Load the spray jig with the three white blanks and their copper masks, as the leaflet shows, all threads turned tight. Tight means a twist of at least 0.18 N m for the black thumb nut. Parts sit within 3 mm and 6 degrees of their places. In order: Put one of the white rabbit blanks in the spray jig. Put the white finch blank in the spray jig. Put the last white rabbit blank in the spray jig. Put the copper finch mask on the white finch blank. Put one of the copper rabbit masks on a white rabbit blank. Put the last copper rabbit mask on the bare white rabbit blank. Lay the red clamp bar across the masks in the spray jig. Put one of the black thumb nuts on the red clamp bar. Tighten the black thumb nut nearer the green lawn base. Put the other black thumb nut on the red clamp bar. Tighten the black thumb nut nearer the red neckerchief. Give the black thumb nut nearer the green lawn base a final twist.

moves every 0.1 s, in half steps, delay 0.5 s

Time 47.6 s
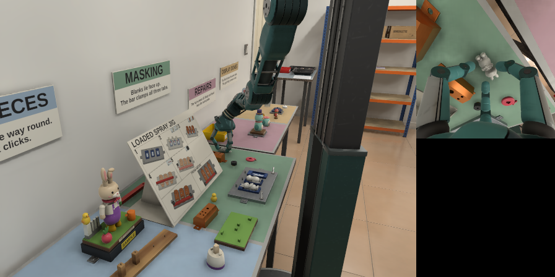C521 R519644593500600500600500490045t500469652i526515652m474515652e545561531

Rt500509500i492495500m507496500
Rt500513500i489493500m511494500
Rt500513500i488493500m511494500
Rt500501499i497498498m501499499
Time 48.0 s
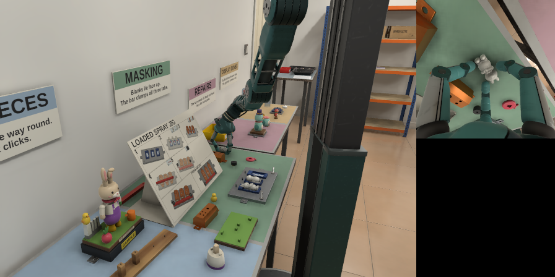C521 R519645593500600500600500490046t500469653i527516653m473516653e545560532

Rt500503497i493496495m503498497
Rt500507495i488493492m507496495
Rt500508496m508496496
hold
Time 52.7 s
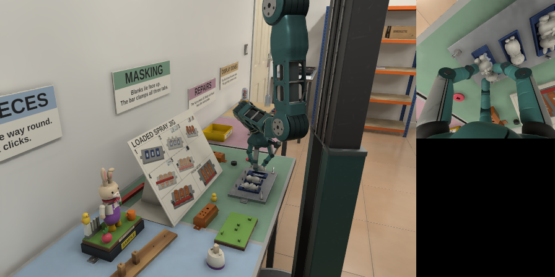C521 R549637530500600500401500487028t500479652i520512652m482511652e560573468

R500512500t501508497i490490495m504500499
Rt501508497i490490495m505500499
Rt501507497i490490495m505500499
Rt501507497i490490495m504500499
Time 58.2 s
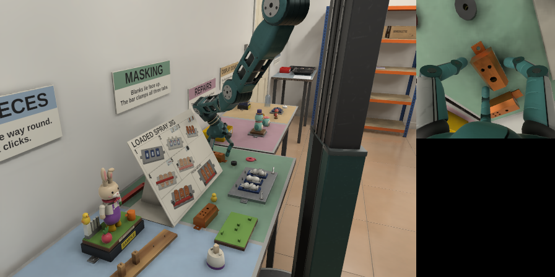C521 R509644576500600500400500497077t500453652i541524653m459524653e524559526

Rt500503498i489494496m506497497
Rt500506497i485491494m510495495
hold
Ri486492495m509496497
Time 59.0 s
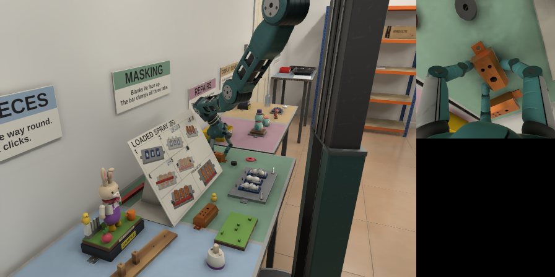C521 R509644576500600500400500497055t500466652i534519653m470517651e525559526

R499478502
R500454500502502501500
R501432498504506505500
R505422494510512512500
R513436489519526528500
R522460480530542543500
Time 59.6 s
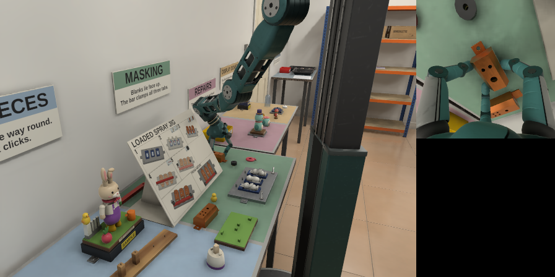C521 R509644576500600500400500497054t500466651i534520653m471517651e525560525

R527470469533556549500
R529468459529566552500
R529474450520576549500
R530484443509582543500
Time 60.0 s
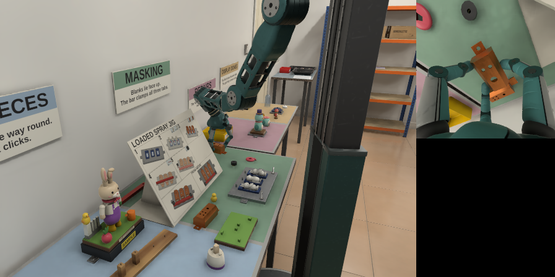C521 R509629576494600506400493504054t500466651i534520653m472516651e533566516

R529496441498584538500
R528506438489586533500
R528508433482588529500
R527506431480588526500
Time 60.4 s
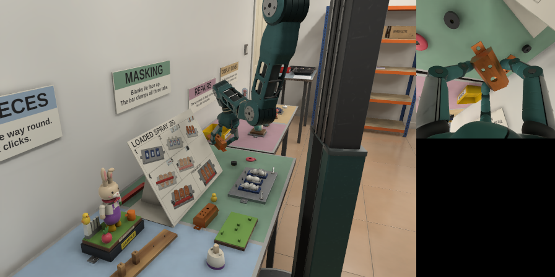C521 R514623569469588536419456539054t500466651i534520653m472516651e548574494

R527502431476588524500
R523502435471588521500
R518502444466586518500
R514506451460584515500
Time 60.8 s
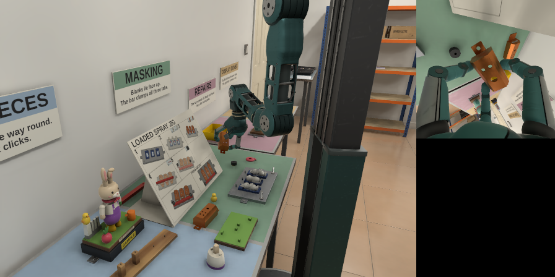C521 R521622557475582552471442576054t500466651i534520653m472516651e555574478

R513506457456582515500
R513506457451580515500
R525508448452578513500
R541510436457578513500
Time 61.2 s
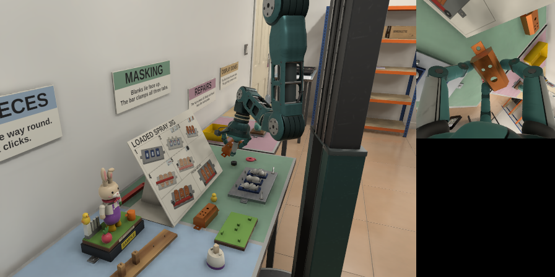C521 R526623542494588546534458584054t500466651i534520653m472516651e558573468

R549516424474568511500
R552520419491552504500
R540526433503530499500
R522532458505514496500
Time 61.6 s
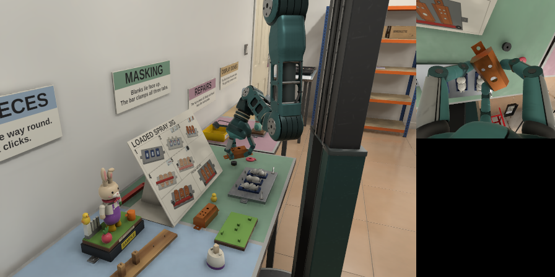C521 R529625532502599515581489557054t500466651i534520653m472516651e555573468

R509526482503504495500
hold
R502502501500500500500
hold
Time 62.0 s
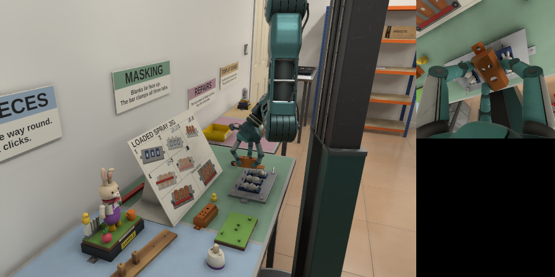C521 R539628515498600498599503517054t500467651i534520653m472516651e546568453

hold
R501506498503500499500
R503516499
R503522499503502499500
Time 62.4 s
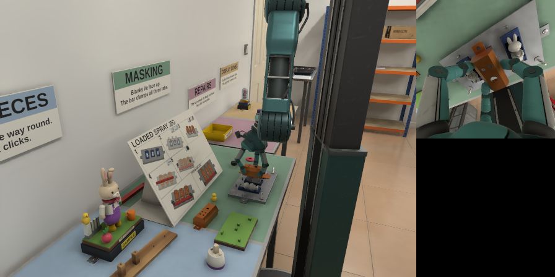C521 R541633512500600500599500513054t500467651i534520653m472516651e544567450

R502524501
R500524500
R500524500
R500518500
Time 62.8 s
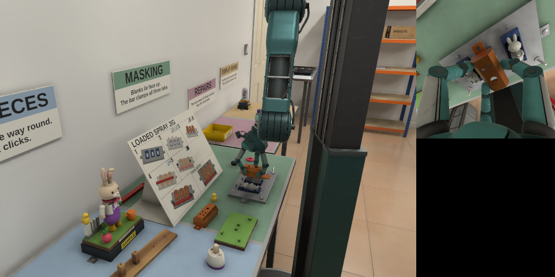C521 R541634511500600501599500513054t500467651i534520653m472516651e543567450

R500512500
hold
hold
hold
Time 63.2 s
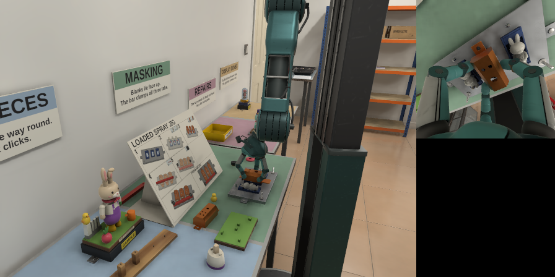C521 R542639512500600502599500512054t500467651i534520653m472516651e543567450

Rm507496498
R498500499t500503499i490494497m504498499
Rt500498500i496497499m498501501
R499496497t500494501i499500500m495503502
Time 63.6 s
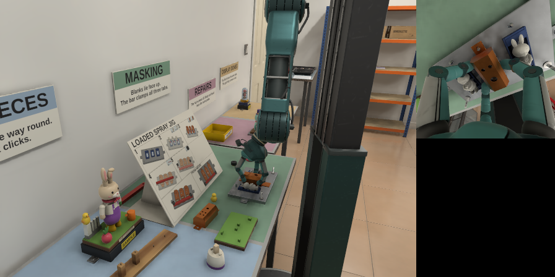C521 R542641512500600502599500512053t500467651i534520653m472516651e543567450

R501478498t500494501i499500500m494503502
R498456504499500502500t500495501m494503501
R491444525500504504500t500498500m498501500
R485442555500510504500
R471456584499516506500
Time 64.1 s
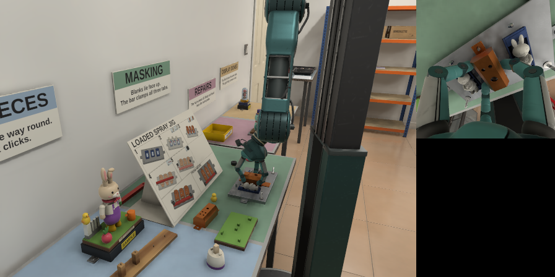C521 R542641511500600502599500512057t500464652i535520653m470517652e543567450

R458472605496518507500t500501500
R450484612495518504500
R448488613497518501500
R442494610498520499500
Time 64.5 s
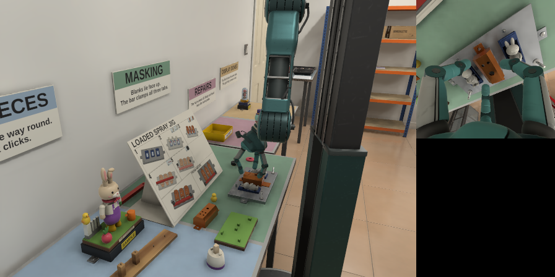C521 R540631517498600502600502508063t500460652i534520653m465520653e545568453

R440498606501520498500
R433502601501518498500
R428502598500516500500
R423502595499516502500
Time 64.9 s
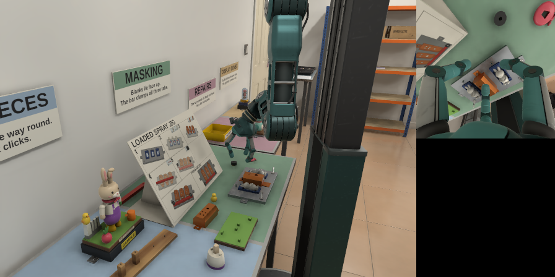C521 R530626540496600500600504495062t500461652i534520653m466520653e552574473

R419502593500516500500
R418504592501516498500
R419504590502518496500
R425508583502518496500
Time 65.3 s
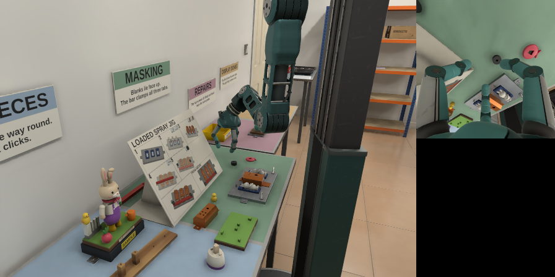C521 R516626562497600500598503482062t500461652i534520653m466520653e550574495

R433514571501516498500
R451516554503514499500
R468516535503510499500
R486512518
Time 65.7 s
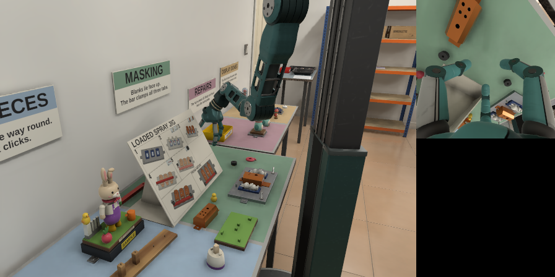C521 R498627582499600499595501470062t500461652i534520653m466520653e540568515

hold
R503500499502500501500
hold
hold
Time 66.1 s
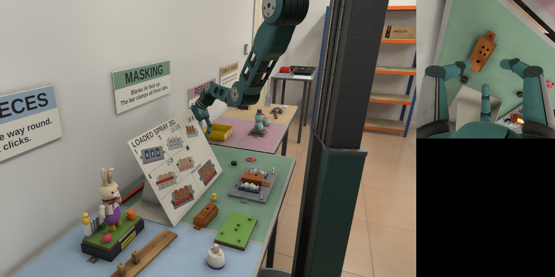C521 R487630593500600499592500460062t500461652i534520653m466520653e531560528

hold
hold
R502518501500498500500t500494500i505503500m495503500
R503536499500496500500t500492500i507504500m494504500
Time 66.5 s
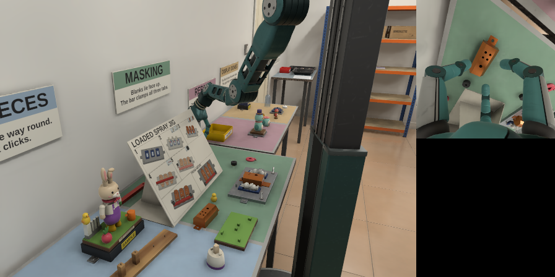C521 R486630594500600500592500460062t500461652i534520653m466520653e531559529

R500546500
R499548502i503502500
R500544500
R500536500
R500522500
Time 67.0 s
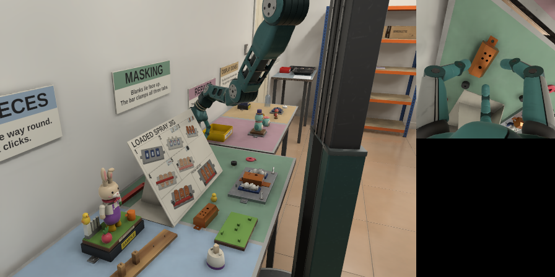C521 R487634594500600500592500461071t500456652i538522653m462522653e530558530

hold
hold
hold
Rt500505500i495497500m505497500
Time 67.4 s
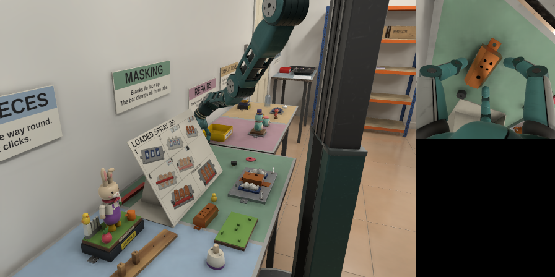C521 R486643594500600500592500462077t500453652i540523653m460523653e528554535

Rt500511500i490494500m510494500
Rt500512500i489494500m510494500
Rt500512500i489494500m511494500
Rt500501499i498499499m502499499
Rt500505498i494497498m506497498
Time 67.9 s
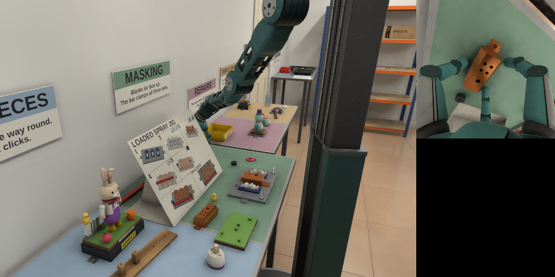C521 R486644594500600500592500462077t500453652i540523653m460523653e527553536

Rt500510497i490494496m510494496
Rt500512497i490494496m510494496
Rt500513497i490493497m510493497
Ri491494497m509494497
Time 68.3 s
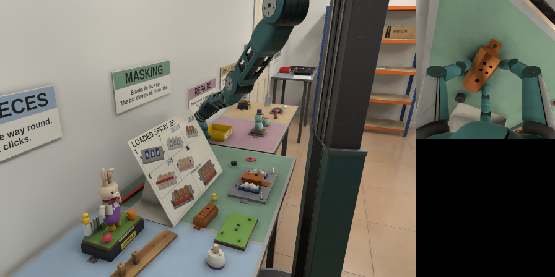C521 R486644594500600500592500462058t500461653i532518653m468518653e527553536

Ri492494498m508494498
Ri493494498m507494498
Rt500513497i493494498m507494498
R500492500i493493498m507494498
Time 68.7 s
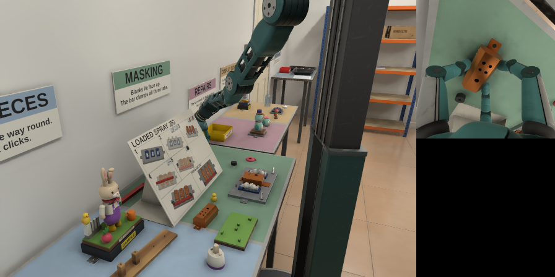C521 R487644594500600500592500462053t500461652i528516651m472516651e527553536

R500480500i493493498m506493498
R500458500i494493498m506493498
R500434500i494493497m506493498
R517424489500486500500i494492497m505492498
R547434471501460503500i495492497m505492497
R568454457505444507500i495492498m505492498
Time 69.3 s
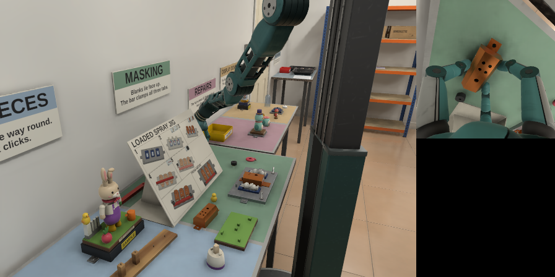C521 R486642594500600500592500462053t500461653i528516652m472516652e528555534

R575472451511442510500i495492498m504492498
R564486457514452512500i496492498m504492498
R545496467516466513500i496491498m504492498
R526500480511480510500i496491498m504492498
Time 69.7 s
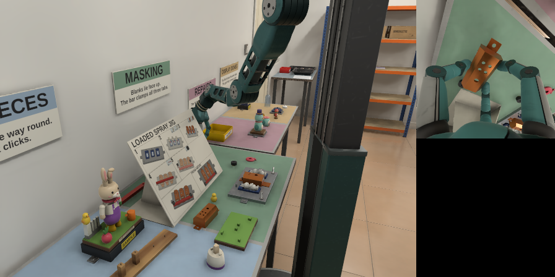C521 R491629591499600501596501474053t500461653i528516652m472516652e534562526

R511500492504492505500i496491498m503491498
Ri497491498m503491498
Ri497491498m503491498
Ri497491498m503491498
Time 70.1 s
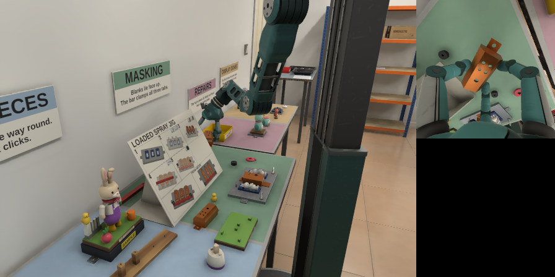C521 R504625583489599509599510509053t500461653i528516652m472516652e544569515

Ri497491498m503491498 B497500503
Ri497491498m503491498 B488500511
Ri497491498m503491498 B475500522
R504498497i497491498m503491498 B461499534
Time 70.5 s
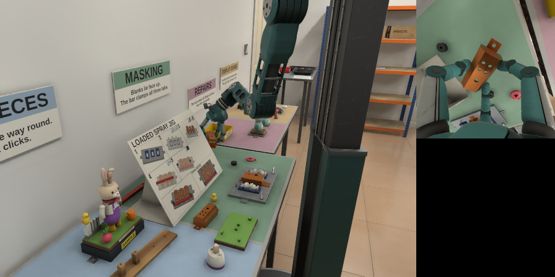C521 R505625582487599511599512512053t500461653i528516652m472516652e545569513

Ri497491498m503491498 B451498543
Ri497491498m503491498 B443497550
Ri497491498m503491498 B438497553
Ri497491498m503491498 B435497555
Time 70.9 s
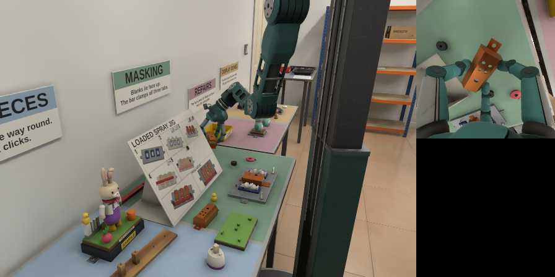C521 R506625580487599510598511515053t500461653i528516652m472516652e549569512

Ri497491498m503491498 B437497554
Ri497491498m503491498 B441497552
Ri497491498m503491498 B448498545
Rt500514496i497491498m503491498 B458498535
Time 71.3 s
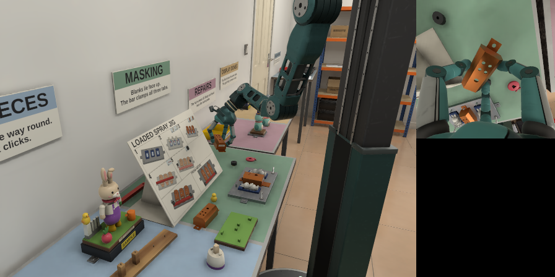C521 R517625568486599508595511529053t500461653i528516652m472516652e569569508

Ri497491498m503491498 B470499526
Ri497491498m503491498 B483499514
R493502501i497491498m503491498
Ri497491498m503491498
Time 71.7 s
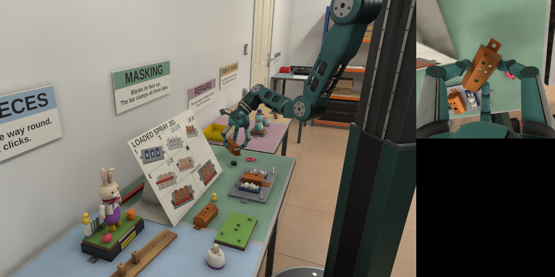C521 R531625559484599506589512543053t500461653i528516652m472516652e590569507

Ri497491498m503491498
R501498498i497491498m503491498
Ri497491498m503491498
Ri497491498m503491498
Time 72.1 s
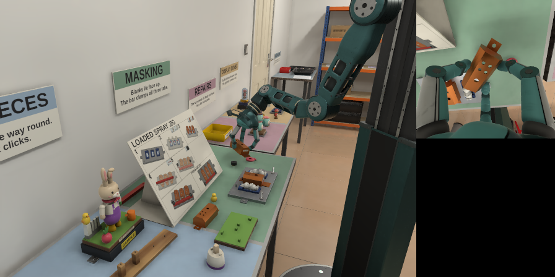C521 R536625557484599505587512548053t500461652i528516652m472516652e597569508

Ri497491498m503491498
Ri497491498m503491498
Ri497491498m503491498
Ri497491498m503491498
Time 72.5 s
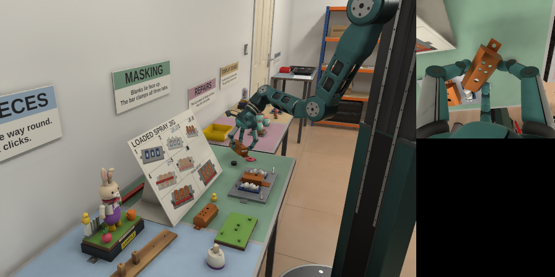C521 R535625557484599505587511548053t500461652i528516652m472516652e597569508

R504498497i497491498m503491498
R511498483500494496500i497491498m503491498
R519498465500484491500i497491498m503491498
R527496440500470487500i497491498m503491498
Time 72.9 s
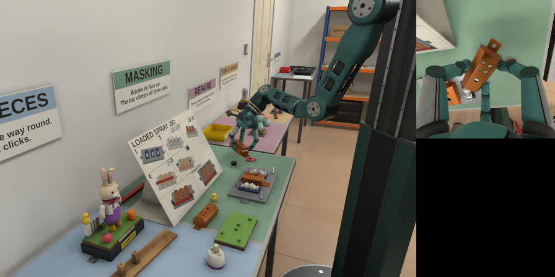C521 R535625557484599505587511548053t500461652i528516652m472516652e597569508

R538496423501462485500i497491498m503491498
R544506412507458490500i497491498m503491498
R544518412514458496500i497491498m503491498
R536520435504452493500i497491498m503491498
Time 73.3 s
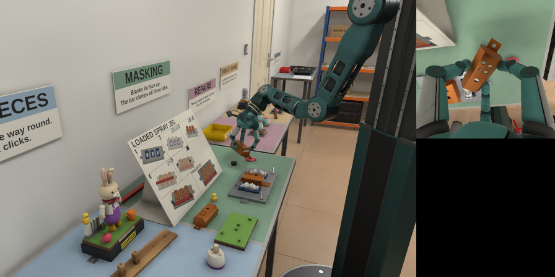C521 R537625553487599504585509552053t500461652i528516652m472516652e598570506

R524518467491444486500i497491498m503491498
R512522490487456486500i497491498m503491498
R504526500490474493500t500513497i490494496m510494496
R502518501495488497500
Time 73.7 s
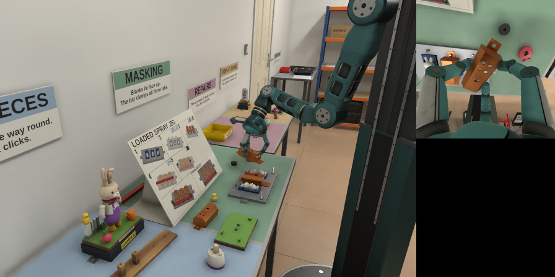C521 R546626536493599508566499575053t500461652i528516652m472516652e605573495

R503506499
hold
hold
R501508503497500501500
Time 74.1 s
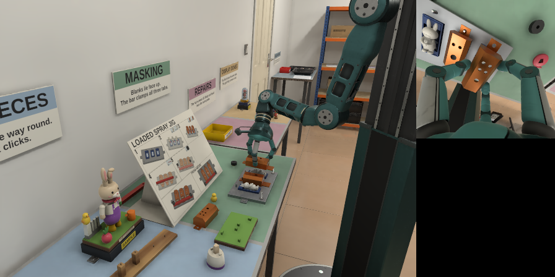C521 R549631531499600500540500592053t500461653i528516652m472516652e601573498

R502518505496500500500
R502522505496500500500
R501524503
R500524500
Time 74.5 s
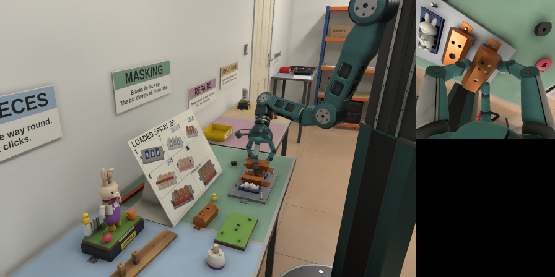C521 R550632531499600500539500592052t500460653i527516651m473516651e601572498

R501522498
R501518498
R500512500
hold
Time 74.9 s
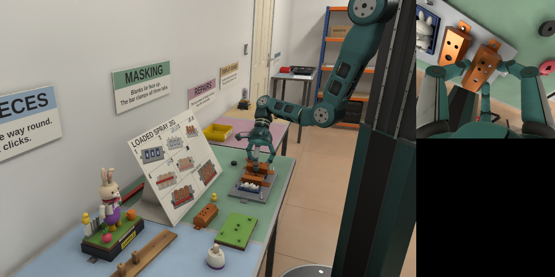C521 R550637532499600497539503592051t500460653i527516651m473516651e600572500

R500500500
hold
hold
R500500500t500507499i496498499m504498499
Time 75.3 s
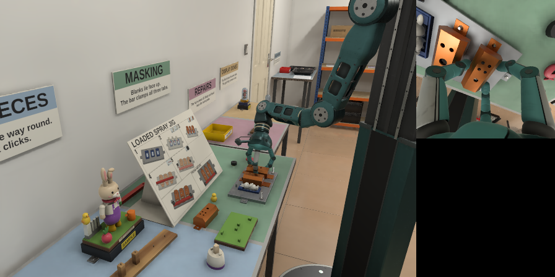C521 R550641531499600497538503592051t500460653i527516651m473516651e600572500

R501500503t500501500i499500500m501500500
Rt500499500i501500500m499500500
R502496501i501501500m499501500
R500476500
R497456496502498501500
R478444482513482509500
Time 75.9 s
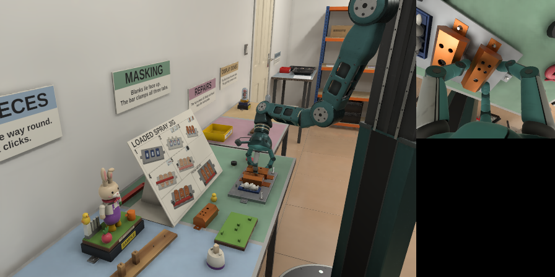C521 R550641532499600497538503592052t500460653i527516651m473516651e600572501

R457442462526464520500t500502500i503502501m497502501
R440450446537446529500t500503500i504502501m496502501
R433460438542434531500i504502501m496502501
R438468438544426528500
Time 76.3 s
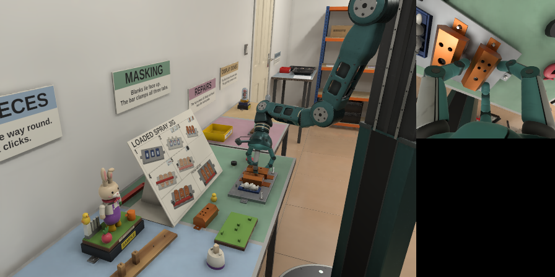C521 R550638532499600497538503592055t500458653i528516651m472516651e600572500

R444474443542420522500
R452482450540418514500
R456490454539416507500
R459496458538416502500
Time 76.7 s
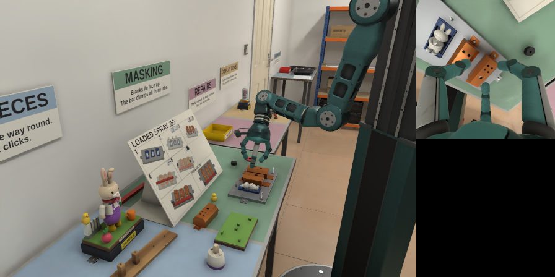C521 R540627524481597516510486599057t500461653i531518652m469518652e605574491

R462498457536416496500
R466502457535414494500
R469504456532414490500
R470506455531414489500
